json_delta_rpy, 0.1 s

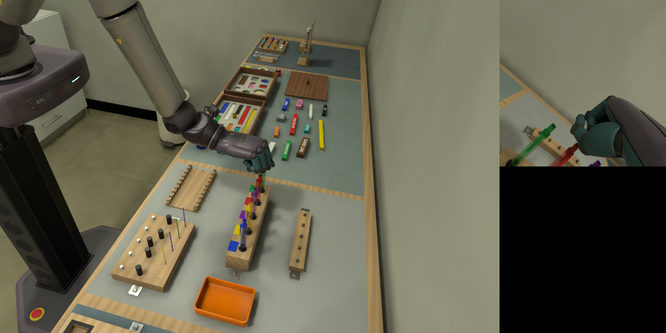R 674 18 149, 52 -9 -85, 86 5 52, 0, tips 35 65 102, 19 43 64, 6 40 64, -10 37 58, -22 38 55. Base. Camera 752 -544 649, -16 75 -64, 97 25 5

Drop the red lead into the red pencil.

{"arm": {"position": {"x": -4.7, "y": -0.2, "z": 0.0}}}
